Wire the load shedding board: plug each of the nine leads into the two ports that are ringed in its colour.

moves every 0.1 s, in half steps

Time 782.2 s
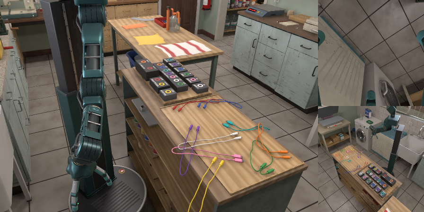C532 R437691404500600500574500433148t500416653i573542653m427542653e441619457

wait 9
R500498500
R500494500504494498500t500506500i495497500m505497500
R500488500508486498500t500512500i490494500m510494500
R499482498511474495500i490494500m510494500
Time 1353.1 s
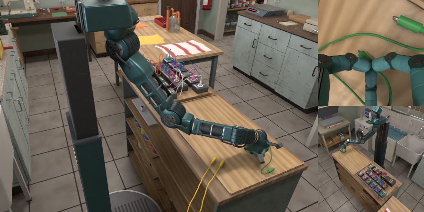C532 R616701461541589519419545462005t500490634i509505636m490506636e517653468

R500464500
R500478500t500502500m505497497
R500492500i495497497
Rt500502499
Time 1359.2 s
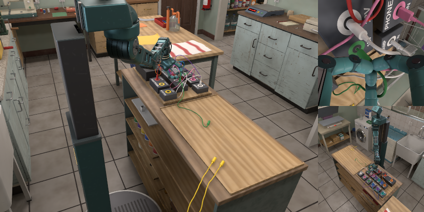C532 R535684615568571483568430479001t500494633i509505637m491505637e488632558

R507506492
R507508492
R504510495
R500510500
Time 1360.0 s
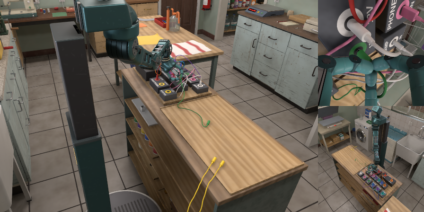C532 R536687614569571483568430478001t500495633i509505637m491505637e489632558

R500530500
hold
Rt500508495
R501520498
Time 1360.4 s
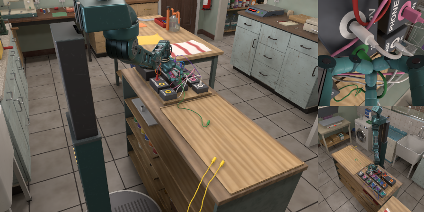C532 R536688614569571484568430478001t500495633i509505637m491505637e489632558

R501510498
R501500498
R501498498
hold
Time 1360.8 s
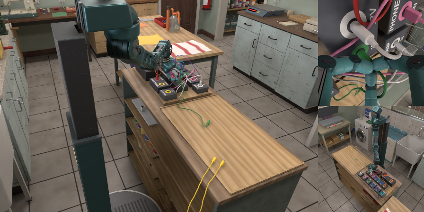C532 R536688614568571483568430479001t500495633i509505637m491505637e489633557

hold
hold
R503498499m518490484
R503496499t500503497i488493488m512493489
R503494499t500493501i499500496m501500496
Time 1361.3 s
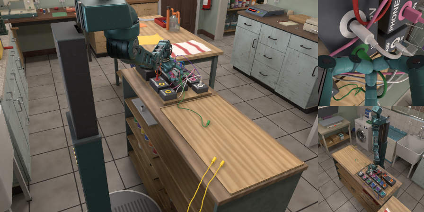C532 R536688614568571483568430479001t500495633i509505638m491505637e489633557

R501492498t500486504i508505499m493504499
R500490500t500486504i510506500m491505500
R498490499t500491502i511506501m490506501
R497488501i508505501m495503501
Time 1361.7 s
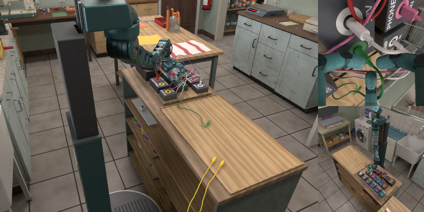C532 R536686614568571483568430479021t500481637i516510636m484509636e489633557

R496482500i505503500
R488468504
R483456504
R476440506
